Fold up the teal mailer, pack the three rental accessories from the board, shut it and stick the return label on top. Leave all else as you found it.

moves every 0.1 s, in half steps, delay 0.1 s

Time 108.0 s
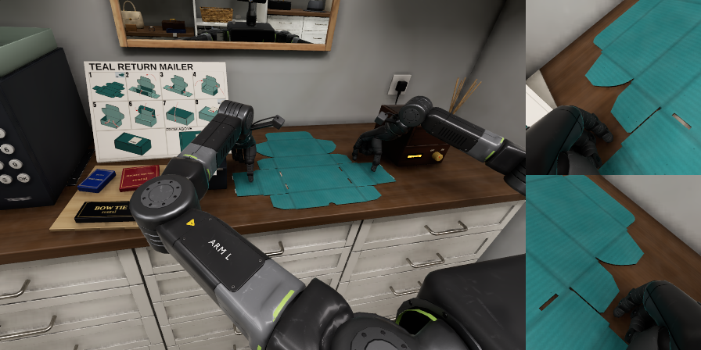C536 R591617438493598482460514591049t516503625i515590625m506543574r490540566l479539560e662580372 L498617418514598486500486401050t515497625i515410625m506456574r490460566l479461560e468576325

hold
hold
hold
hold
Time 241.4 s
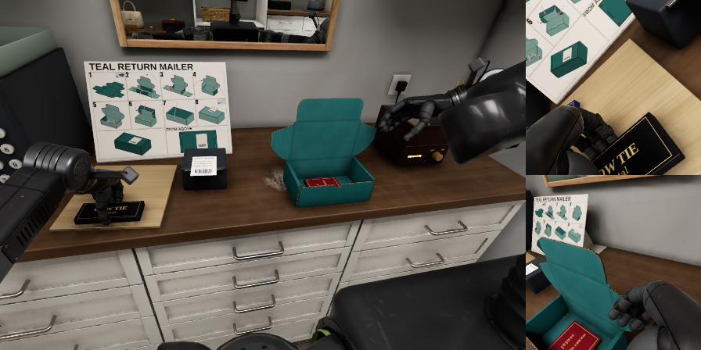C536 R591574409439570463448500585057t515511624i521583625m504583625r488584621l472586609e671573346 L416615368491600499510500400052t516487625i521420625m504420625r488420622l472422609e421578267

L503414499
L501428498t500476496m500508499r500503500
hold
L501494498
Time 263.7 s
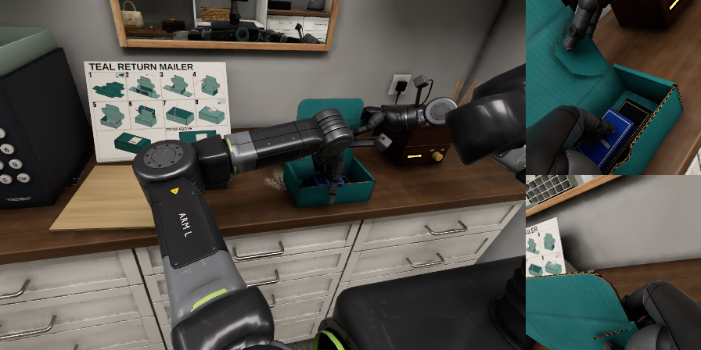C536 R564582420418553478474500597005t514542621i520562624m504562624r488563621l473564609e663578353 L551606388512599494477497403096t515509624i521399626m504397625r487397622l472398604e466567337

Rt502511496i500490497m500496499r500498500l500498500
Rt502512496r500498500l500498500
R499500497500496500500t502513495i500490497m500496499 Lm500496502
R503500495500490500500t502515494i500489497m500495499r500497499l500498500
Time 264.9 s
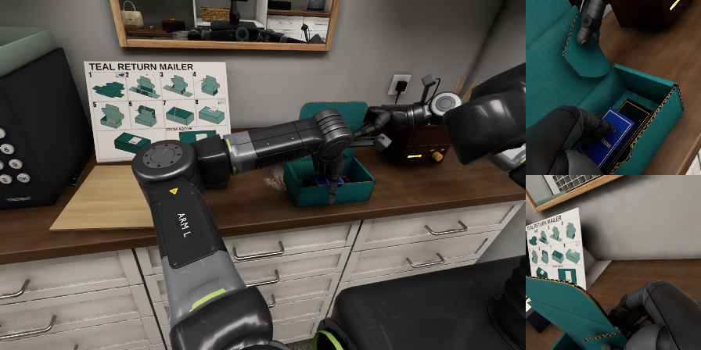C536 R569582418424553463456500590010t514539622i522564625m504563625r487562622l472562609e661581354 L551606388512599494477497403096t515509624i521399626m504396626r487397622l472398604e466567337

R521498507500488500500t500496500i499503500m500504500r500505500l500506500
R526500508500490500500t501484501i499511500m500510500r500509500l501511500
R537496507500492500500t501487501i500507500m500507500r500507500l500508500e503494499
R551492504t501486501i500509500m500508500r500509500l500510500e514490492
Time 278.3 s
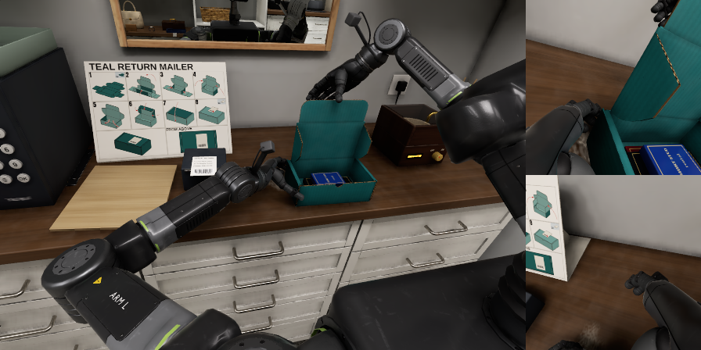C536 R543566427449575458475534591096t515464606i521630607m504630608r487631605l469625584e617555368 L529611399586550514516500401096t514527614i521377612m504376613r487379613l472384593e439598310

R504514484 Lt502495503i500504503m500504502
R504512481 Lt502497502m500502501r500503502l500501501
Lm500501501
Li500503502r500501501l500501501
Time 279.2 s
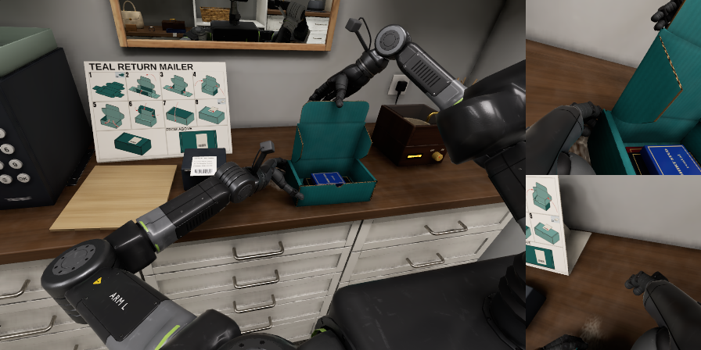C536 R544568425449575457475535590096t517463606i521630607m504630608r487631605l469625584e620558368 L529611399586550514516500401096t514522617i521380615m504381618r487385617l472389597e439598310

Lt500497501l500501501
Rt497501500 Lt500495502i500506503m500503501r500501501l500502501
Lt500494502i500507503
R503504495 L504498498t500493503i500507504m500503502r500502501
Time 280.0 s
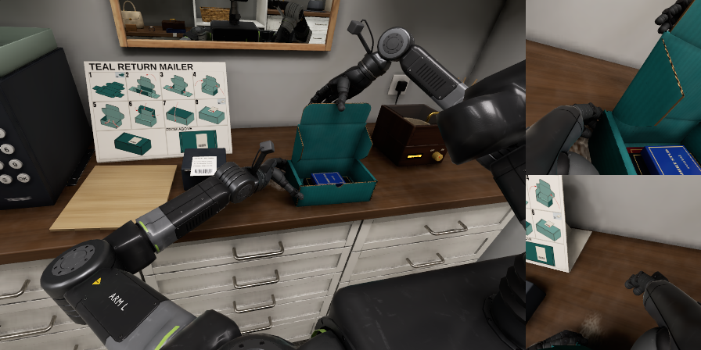C536 R544569421451577460475532591096t518463606i521630607m504630608r487631605l469625584e624559368 L528611399585550515517500401096t513521618i521381616m504383619r487387618l472390598e439598310

R504532477514496492500
R503536479517496491500t493502501
R504542481526496487500t492502501
R503540483532494484500t493502501
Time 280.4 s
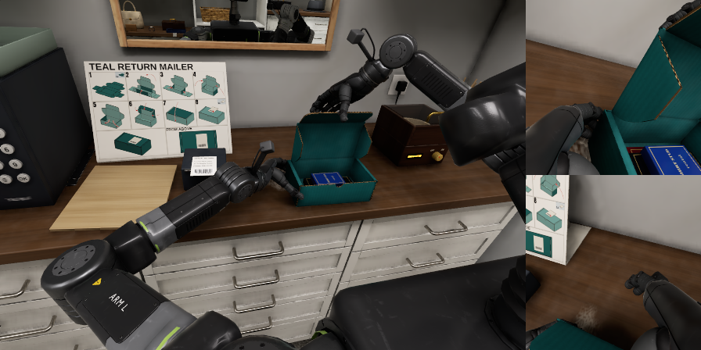C536 R546573416457584466475526593096t516463606i521630607m504630608r487631605l469625584e630560367 L528611399586550514517500401096t514521618i521382616m504383619r487388619l472392599e439598310

R503536486538494482500
R505536491539496481500
R503538499539498481500
R502540505540500482500t500501501e514502496 Lt500491503i500508504
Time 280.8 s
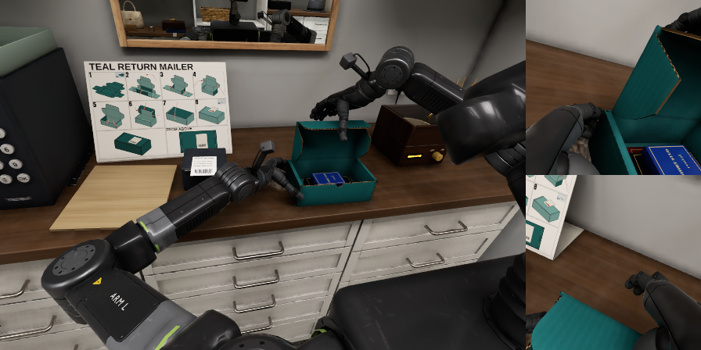C536 R547580415470594486474506596096t511464606i521630607m504630608r487631605l469625584e635562366 L529611399586550514517500401096t514521618i521382616m504383619r487388619l472392599e439598310

R499540513540500486500
R500534516538500489500t502501500
R500522512524500495500
Rt503500500
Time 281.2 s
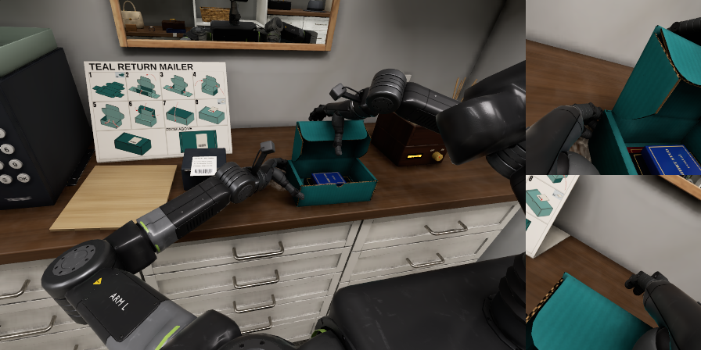C536 R547587419478597510474485595096t512464606i521630607m504630608r487631605l469625584e637563366 L529611399586550515517500401096t514520618i521381616m504383619r487388619l472392599e439598310

Rt503501501
Lt498491503r501502501
R501500498t502501501
R504498484507504499500
R510496462515510497500
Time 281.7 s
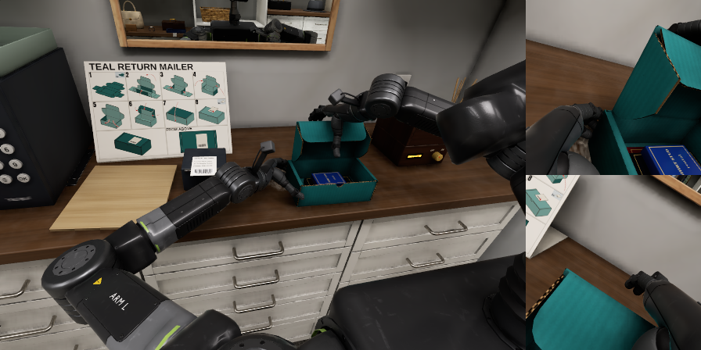C536 R547588419479597511474483595096t515464606i521630607m504630608r487631605l469625584e637564366 L529611399586550515517500401096t514521618i521381617m504383619r488388619l472392599e439598310

R513494445521512496500t501501501
R515494442522514494500
R515496442522514494500e507484495
R513494441522512494500t500499500
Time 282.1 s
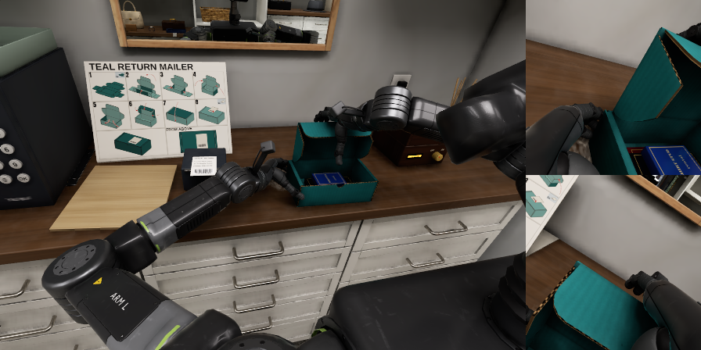C536 R549587411482595524480472594096t516464607i521630607m504630608r487631605l469625584e640563365 L529611399586550514516500401096t513521618i522382617m504383619r488389619l472392599e439598310

R513502441515508494500t499499499
R511510444504504498500 Lt500492503r500502501
R510516446495502497500
R510516446489500499500
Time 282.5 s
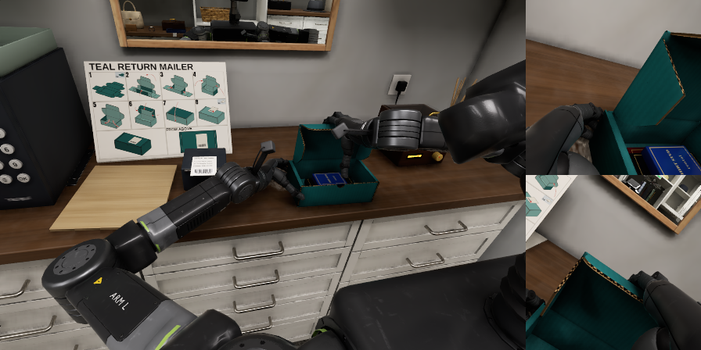C536 R551588399487593535485463592096t515464606i521631606m504630608r487631605l469625583e641561364 L529611399586550514516500401096t513521618i522382617m504383619r488389620l472392599e439598310

R510516446486500497500i500498501
R509518448480500495500i500497502e500494500
R510522450477500496500
R511526453479500497500i500496503
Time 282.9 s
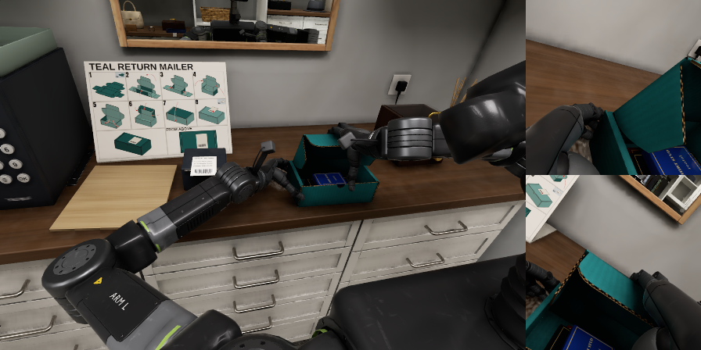C536 R553590390488595528485470594096t515464606i521632605m504630608r487631604l469625583e641561364 L529611399586550514516500401096t513521618i522382617m504384619r488390620l472392599e439598310

R511534456483500497500 Lt501491503i499507503r499501500
R509540459488500498500m500499501
R509546464
R505548471494500499500m500498501
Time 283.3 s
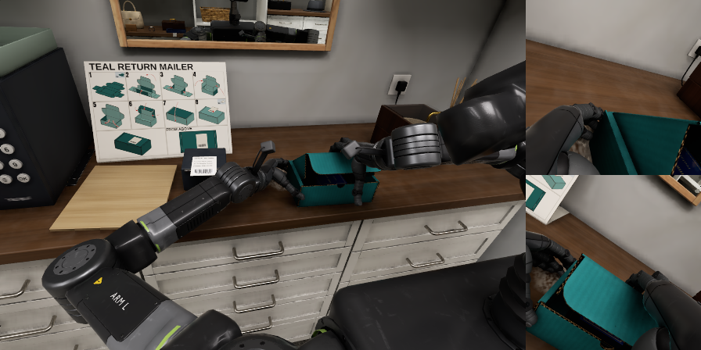C536 R555596381490598519485480597096t515464606i521630607m504632607r487631604l469625583e641562364 L529611399586550514516500401096t514521618i522382617m504384619r487390620l472392599e439598310

R502518492492500498500 Lt501491503i499508503r501498499
R498470515486500497500m500498501e499480497
R494434538479500497500m500498502e497460494
R493426549474500497500
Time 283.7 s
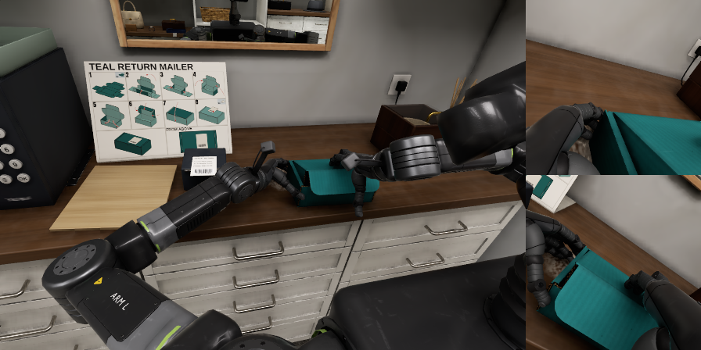C536 R555598380491599512485486598096t515464606i521628608m504630608r487631605l469625583e641561364 L529611399586550514516500401096t514521618i521382617m504384619r488389619l472392599e439598310

R492430555470500497500
R491432557468500496500t500501501m500498502r500498501l501498502
R494446547472500496500t500502502i500501500m500500501r500496504l501497504
R499466530483500497500t500504503i500499501m500499500r500494506l501496505
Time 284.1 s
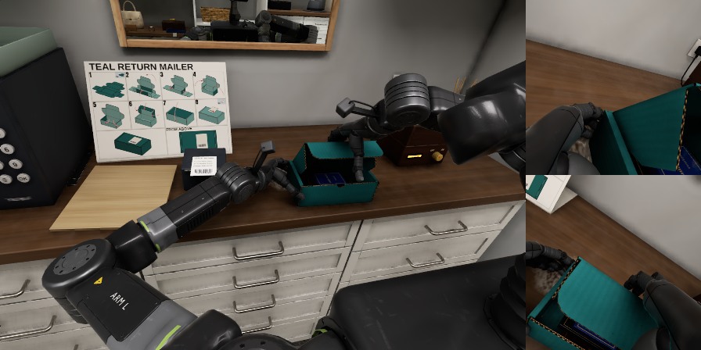C536 R554586389494600494484505599096t515464606i521628608m504629610r487631605l470624584e638557364 L529611399586550514516500401096t514521618i521382617m504384619r488388619l472392599e439598310

R502480517491500500500t500502503i500498502m500496503r500498502l501497503
R504484514496500500500t500505505i500494505m500494505r500494504l501496504
R504484514496500500500t500509507i500490508m500493506r500493505l501496504
R506486515496500500500t500505504i500495504m500494504
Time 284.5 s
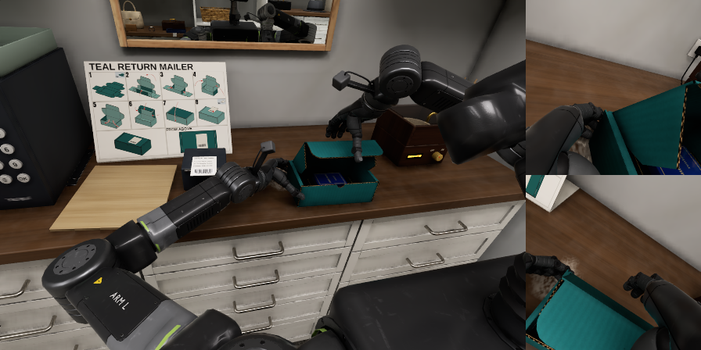C536 R553581394495599485484514598096t515468610i521626610m504625613r488625609l471619590e634555365 L529611399586550514516500401096t514521618i521382617m504384619r488388619l472392599e439598310

R504486514494500499500t500507505i500495504m500495504r500495504l500496504
R504486514493500501500t500507504i500494504m500494504r500495504l500495504
R504486514493500501500t500507504i500490507m500490507r500494504l500495504 Lt500491503i500507504m500505502
R504486514496500500500t500506504i500494504m500494504r500494504l500495504
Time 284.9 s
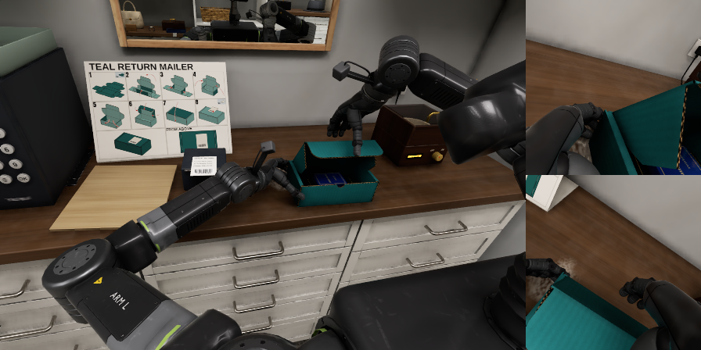C536 R554579397495598481484519597096t515477617i521618617m504618618r488617616l472614595e633554365 L529611399586550514516500401096t514521618i521382617m504384619r488388619l472392599e439598310

R504484514496500500500t500506504i500494504m500495503r500493503l500495504
R504484514494500499500t500506503i500493503m500494502r500494503l500494504
R504486514493500501500t500508503i500492503m500495502r500494502l500493505
R502488513496500500500t500507503i500492503m500494502r500495501l500494504
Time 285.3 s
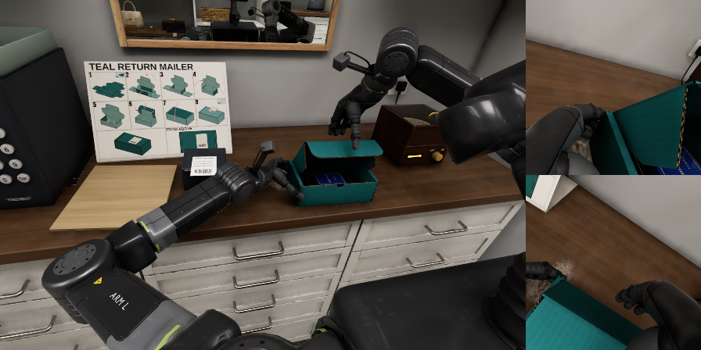C536 R555576400495597476484523596096t515485622i521609623m504610624r488609620l472607600e631553365 L529611399586550514516500401096t514521618i522381617m504383620r488388619l472392599e439598310

R502490508496500500500i500496500m500491501r500491501l500493504
R503492506t500503501i500498500m500490501r500493500l500498501
R502496504t500507500i500497499m500495500r500495500l500496502
R502500504t500507501i500496500m500495500r500495500l500495502
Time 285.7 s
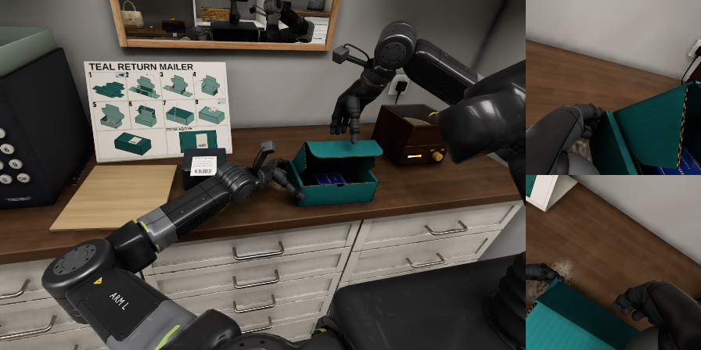C536 R555574402496596473484526595092t515492624i521599626m504599625r488600622l472599605e630552365 L529611399586550514516500401096t514521618i522381617m504383620r488388619l472392599e439598310

Rt500511500i500495500m500496500r500495500l500495502
R503504499t500504500i500495500m500494500r500494500l500495502
R501504498t500508500i500490500m500495500r500495500l500496501
R501504498t500503500i500496500m499495500r500495500
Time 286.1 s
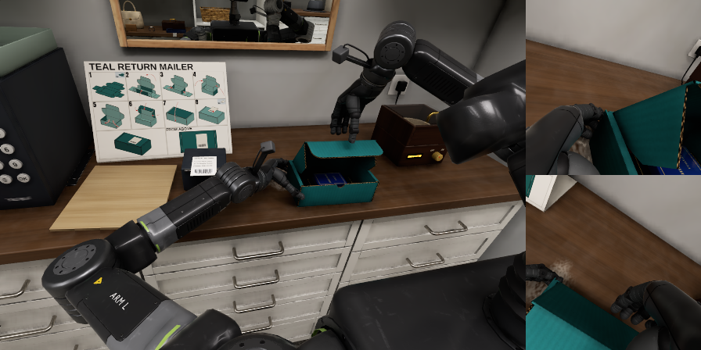C536 R555575402496596473484526595076t515502625i521593626m505593625r488594621l473591609e630553366 L529611399586550514516500401096t514521618i522381617m504383620r488388619l472392599e439598310

Rt500503500i500496500m499495500r500495500
Rt500502500i500498500m500495500r500495500
Rt500503500
Rt500501500i500499500m500499500
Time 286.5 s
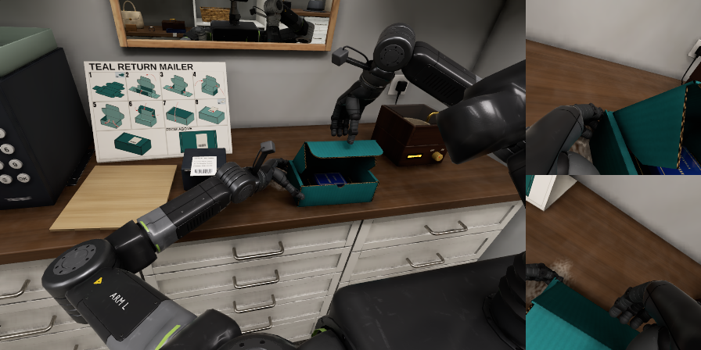C536 R555576402496596473484526595065t515506625i521587626m504587625r488587621l474585610e630553366 L529611399586550514516500401096t514521618i522381617m504383620r488388619l472392599e439598310

Rt500498500l499504499
Rt500500499m500499500l499503499
Rt500506500i500497500m500498500
R500498496t500500499i500501500m500499500l499502499
